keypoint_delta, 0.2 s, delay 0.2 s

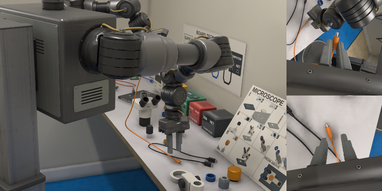R 139 659 1384, 6 99 -9, -83 0 -56, 29. L 51 375 1509, 27 66 -70, -40 -59 -70, 11. Base. Camera 716, 1 31 95, 100 -3 0

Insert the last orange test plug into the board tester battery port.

R499501500500499500500499500 L500499501504506507496494492 B500500500
